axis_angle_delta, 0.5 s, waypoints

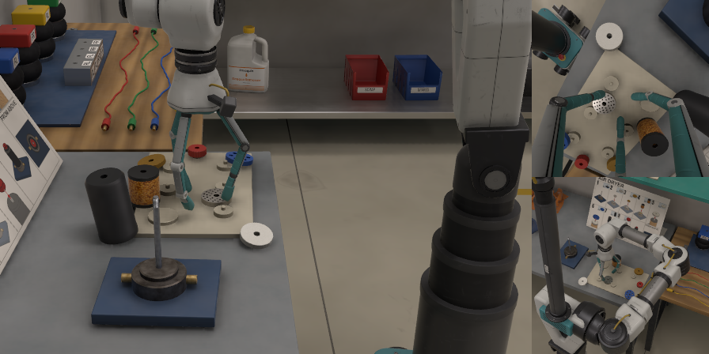R 449 104 31, -1 0 -100, 98 22 -1, 56, tips 0 -40 202, 26 15 200, -29 17 200. Base. Camera 249 1170 606, 8 -89 -45, -99 -10 2

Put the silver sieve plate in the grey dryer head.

position: -1.2 -2.1 1.4; rotation: 0.02 -0.01 -1.00 8.6; gripper: 6.1; thumb: 0.0 0.3 -0.2; index: 0.6 0.3 0.0; middle: -0.3 0.1 -0.1
base: 0.0 0.0 0.0
